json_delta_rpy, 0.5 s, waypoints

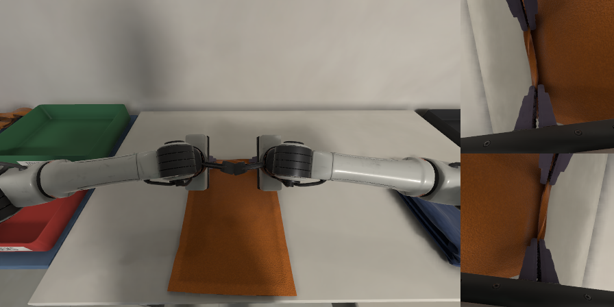R 536 -72 846, 65 14 -75, 76 1 66, 3. L 537 59 846, 65 -14 -75, -76 -1 -66, 5. Base. Head 0 46. Camera 151 0 1285, 70 0 -72, 0 -100 0

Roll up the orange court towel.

{"right": {"position": {"x": 2.4, "y": -1.6, "z": 4.0}, "rotation": {"roll": 0.0, "pitch": 0.0, "yaw": -0.5}, "grip": 0.15}, "left": {"position": {"x": -0.1, "y": -0.3, "z": 3.5}, "rotation": {"roll": 0.5, "pitch": 0.0, "yaw": 0.0}, "grip": 0.15}, "base": {"forward": -0.1, "left": 0.0, "turn_left": 0.0}, "head": {"pan": 0.0, "tilt": 0.1}}
